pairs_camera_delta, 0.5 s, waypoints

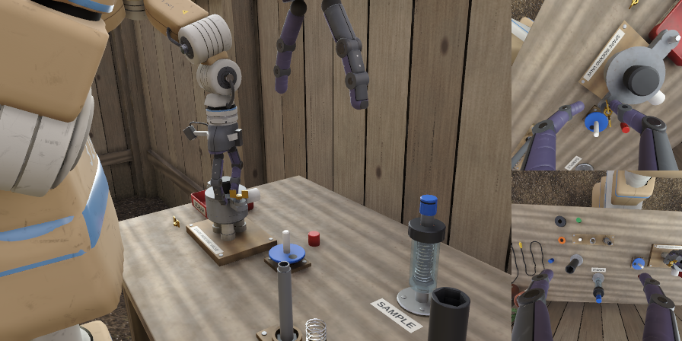R 69 -95 510, 6 94 32, -49 -26 84, 126, tips 0 -74 146, 0 74 147. L -55 46 901, 6 95 32, 35 -32 88, 37, tips 0 27 146, 0 -27 147. Base. Camera 1296, -6 -94 -33

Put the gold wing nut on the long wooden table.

R: position x=+1 y=+0 z=+0 rotation rx=-0.1 ry=+0.0 rz=+0.0 | L: position x=+32 y=-11 z=+3 rotation rx=+0.0 ry=+0.2 rz=+0.2 grip=-1 thumb thumb_x=+0 thumb_y=-1 thumb_z=+0 index index_x=+0 index_y=+0 index_z=+0 | base forward=+0 left=+0 turn_left=+0.0
